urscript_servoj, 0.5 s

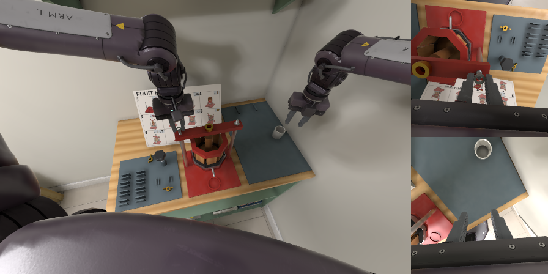R joints 115 29 -131 75 -67 28 -42, 589 -252 269, 0 0 -100, -8 -100 0, 40. L joints 129 39 -124 116 -70 23 6, 437 170 317, 0 0 -100, -41 91 0, 19. Torso joints 830. Base. Head 11 54. Camera 128 14 731, 57 11 -82, 19 -98 0
servoj([2.0061, 0.5110, -2.2902, 1.3100, -1.1779, 0.4870, -0.7282]) # right
rq_move(163) # right
servoj([2.2582, 0.6733, -2.1662, 2.0212, -1.2240, 0.4095, 0.1073]) # left
rq_move(211) # left
set_torso([0.830])
set_base([0.000, 0.000, 0.0000])
set_head([0.1962, 0.9496])

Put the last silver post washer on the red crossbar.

servoj([2.2343, 0.6722, -2.1745, 2.0202, -1.2085, 0.3839, 0.1091]) # left
rq_move(232) # left
set_base([0.000, 0.000, -0.0003])
